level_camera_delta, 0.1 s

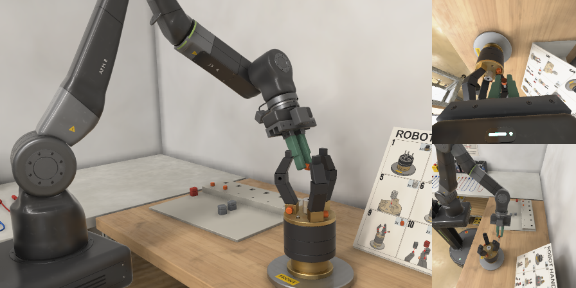R 179 249 1010, 25 89 -39, 79 4 61, 13. Base. Camera 466, -1 19 98, 100 4 0

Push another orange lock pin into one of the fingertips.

R504508492499500500487 B500500500
